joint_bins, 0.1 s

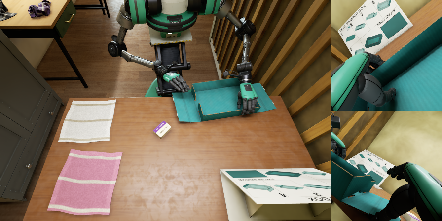R joints 7 34 -41 121 -65 -23 88, 483 -19 62, 76 37 -53, 48 23 85, 96, tips 16 -15 122, 21 106 124, 4 106 125, -13 107 122, -28 104 102. L joints 36 54 -38 99 27 -35 38, 629 270 26, 41 -7 -91, -90 12 -41, 42, tips 16 -23 123, 21 -82 125, 4 -79 125, -12 -75 122, -27 -89 109. Torso joints 228. Base. Camera 1051 -212 774, -54 9 -84, 17 99 0

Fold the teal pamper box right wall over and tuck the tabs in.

131 129 126 130 136 125 122 245 128 128 128 128 128 128 128 128 128 128 128 128 128 128 128 128 128 128 128 128 128 128 131 128 128 128 128 128 128 128 128 128 128 128 128 128 128 128 128 128 128 128
